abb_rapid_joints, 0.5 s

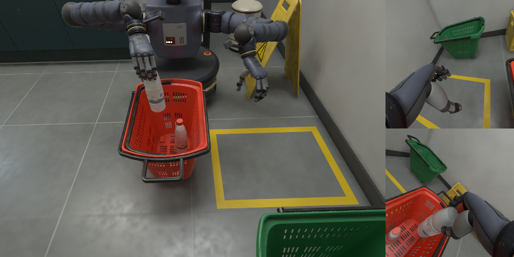R joints 118 34 -93 97 80 -68 51, 592 -69 551, 17 5 -98, 93 31 18, 46, tips 14 15 124, 22 76 126, 4 77 125, -12 70 122, -28 72 109. L joints 95 57 -77 105 58 -89 86, 601 300 454, 18 -16 -97, -79 -61 -5, 78, tips 15 0 124, 21 -93 125, 4 -93 125, -12 -94 122, -28 -95 107. Torso joints 29. Camera 1301 72 1004, -69 1 -73, 3 100 -2
T_ROB_R: MoveAbsJ [118.5,34.2,-93.0,97.5,79.8,-67.5,50.9], vmax, fine, tool0;
T_ROB_R: g_MoveTo 46.4;
T_ROB_R: Set_thumb [13.6,15.4,124.4];
T_ROB_R: Set_index [21.6,76.4,125.5];
T_ROB_R: Set_middle [3.9,77.2,125.4];
T_ROB_R: Set_ring [-12.1,69.8,121.7];
T_ROB_R: Set_little [-27.7,71.6,109.2];
T_ROB_L: MoveAbsJ [94.9,57.4,-77.4,105.3,58.4,-88.6,86.2], vmax, fine, tool0;
T_ROB_L: g_MoveTo 78.1;
T_ROB_L: Set_thumb [15.0,-0.3,124.3];
T_ROB_L: Set_index [21.0,-93.5,125.4];
T_ROB_L: Set_middle [4.1,-93.3,125.3];
T_ROB_L: Set_ring [-12.4,-94.1,121.6];
T_ROB_L: Set_little [-28.0,-94.7,107.2];
Set_torso [29.2];

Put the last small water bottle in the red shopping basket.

T_ROB_R: MoveAbsJ [117.8,34.0,-93.7,99.7,78.1,-67.1,53.9], vmax, fine, tool0;
T_ROB_R: g_MoveTo 31.7;
T_ROB_R: Set_thumb [17.6,46.4,116.4];
T_ROB_R: Set_index [20.1,57.8,121.4];
T_ROB_R: Set_middle [3.9,65.4,122.2];
T_ROB_R: Set_ring [-12.1,69.5,121.6];
T_ROB_R: Set_little [-27.6,71.5,109.1];
T_ROB_L: MoveAbsJ [94.9,57.5,-77.4,105.4,58.4,-88.6,86.3], vmax, fine, tool0;
T_ROB_L: g_MoveTo 77.9;
T_ROB_L: Set_thumb [15.3,-0.8,124.3];
T_ROB_L: Set_index [20.9,-93.6,125.2];
T_ROB_L: Set_ring [-12.5,-94.6,121.6];
T_ROB_L: Set_little [-28.0,-95.4,107.2];
